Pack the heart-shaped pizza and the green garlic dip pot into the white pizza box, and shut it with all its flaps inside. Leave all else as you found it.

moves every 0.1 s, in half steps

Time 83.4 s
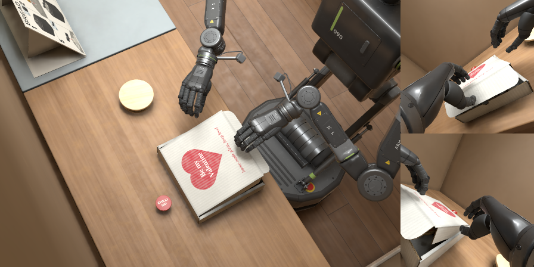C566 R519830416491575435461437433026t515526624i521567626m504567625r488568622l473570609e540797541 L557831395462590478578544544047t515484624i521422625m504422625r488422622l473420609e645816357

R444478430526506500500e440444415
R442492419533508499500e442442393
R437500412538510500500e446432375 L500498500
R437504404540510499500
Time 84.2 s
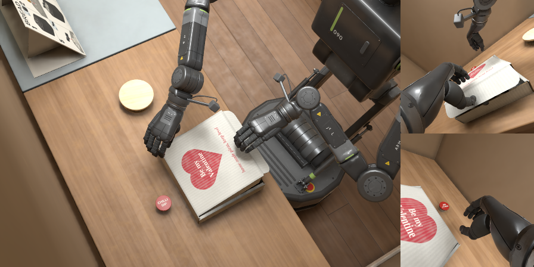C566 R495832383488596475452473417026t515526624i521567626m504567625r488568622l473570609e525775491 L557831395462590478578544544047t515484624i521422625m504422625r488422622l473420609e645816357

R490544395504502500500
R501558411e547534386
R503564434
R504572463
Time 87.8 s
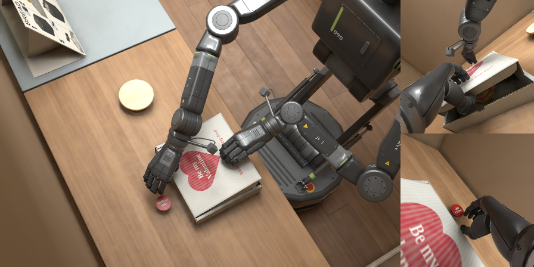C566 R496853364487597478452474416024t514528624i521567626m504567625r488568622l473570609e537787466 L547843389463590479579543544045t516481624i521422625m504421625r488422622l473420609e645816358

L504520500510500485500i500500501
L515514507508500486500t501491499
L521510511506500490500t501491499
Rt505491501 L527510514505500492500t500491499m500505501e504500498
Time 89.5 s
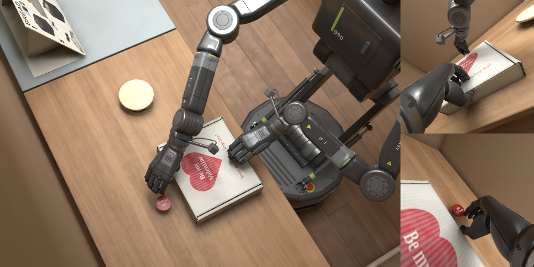C566 R497854365487597478452474416025t514527624i521567626m504567625r488568622l473570609e537787466 L555851393470594484582534546033t515471623i521424625m504422625r488427622l473425609e649819359

hold
R500494500t501496500i500502500m500502501r500502500l500502500 L501510498t500505501m500499500
R497470498t501490500i500508500m500508501r500508500l500508500 L506488501t500510502i500496501m500495501r500495501l500495500
R496440500t501482499i500513500m500513500r500512500l500513500e484462511 L513462498t500520502i500488501m500489501r500485501l500489500e497484486
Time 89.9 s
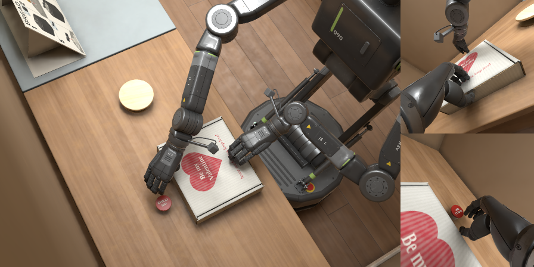C566 R496850364487597478451474416036t515521624i521572626m504572626r488573622l473576609e536786467 L556850393472595484583532546043t515478624i521421626m504419625r488424622l473422609e649819359

R495410511499502502500t500481500i500517500m500517500r500513500l500516500e470446529 L522438476500502500500t500524501i500484500m500486500r500484501l500482498e511468467
R502400532499504502500t500483500i500517500m500517500r500515500l500513499e463442552 L531432451t500519500i500487500m500489500r500485499l500487498e534456453
R510408563497508501500t500488500i500514500m500514500r500515500l500509498 L536436431499504502500r500491499e555450445
R518428589496512502500t500494500l500506498 L535442421499506502500i500498500l500497499
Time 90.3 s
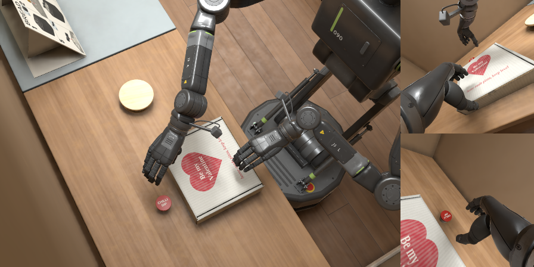C566 R497833372485596477448472419076t515501624i521593626m504592626r487592622l473591608e529776477 L561838382470594485583533544079t515500625i521406626m504406625r488406622l473406607e654811351

R522444605495514504500l500505498 L537448414500506500500
R523448606493514503500 L534448415500506500500
R525452607494516501500 L535450418499506502500
R530460611496516502500e493488606 L533454424499506502500
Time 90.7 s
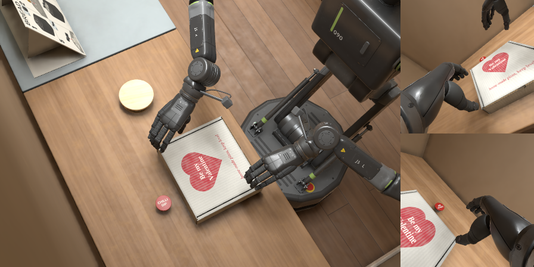C566 R501822393480594474441467426079t515500624i521594626m504594625r487595622l472596607e524774500 L568828366469594485585534540080t515501625i521406626m504406625r488406622l473404607e669800341

R537470610498518503500e499490596 L527462437
R546482608499518502500e506496586 L520468453500504500500
R552496603500520500500e509504576 L511482474500502500500
R554506595501520498500e511506561
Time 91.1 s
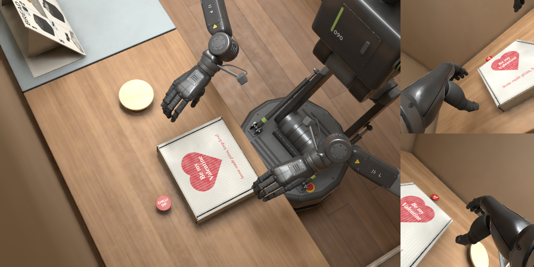C566 R511819414474593475432464435079t515500624i521594626m504594625r487595622l472596607e525773518 L571823357469594486586534538080t515501625i521406626m504406625r488406622l473404607e678792338

R547510579501518498500
R536508560503514499500
R521506534
hold
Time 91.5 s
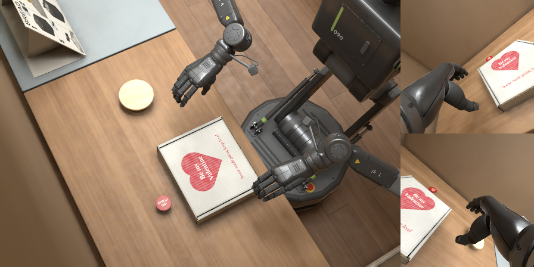C566 R517820424473594478427465441079t515500624i521594626m504594625r487595622l472596607e527774526 L571823357469594486586534538080t515501625i521406626m504406625r488406622l473404607e679792338

R502502501501500498500
hold
hold
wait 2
R501498503
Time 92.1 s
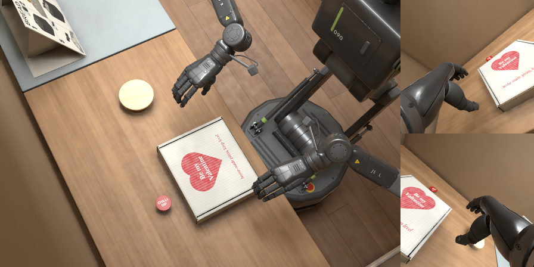C566 R517821424474594478427466441079t515500624i521594626m504594625r487595622l472596607e527774526 L571823357469594486586534539080t515501625i521406626m504406625r488406622l473404607e679792338

R501500503
hold
hold
hold
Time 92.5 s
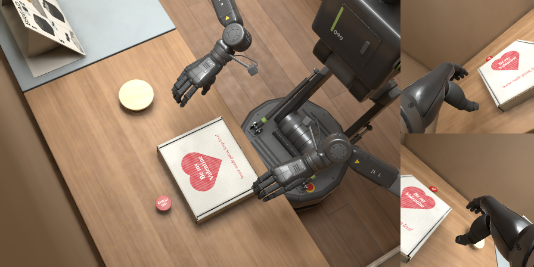C566 R517821424473594478427466441079t515500624i521594626m504594625r487595622l472596607e527774526 L571823357469594486586534539080t515501625i521406626m504406625r488406622l473404607e678792338

hold
hold
hold
hold
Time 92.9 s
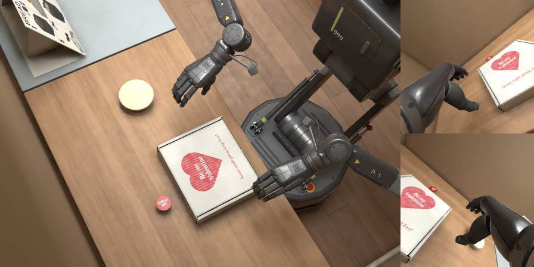C566 R517821424474594478427466441079t515500624i521594626m504594625r487595622l472596607e527774526 L571823357469594486586534539080t515501625i521406626m504406625r488406622l473404607e678792338

hold
hold
hold
hold
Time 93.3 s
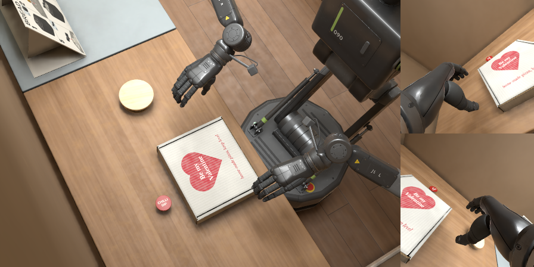C566 R517821424474594478427466441079t515500624i521594626m504594625r487595622l472596607e527774526 L571823357469594486586534539080t515501625i521406626m504406625r488406622l473404607e678792338

done
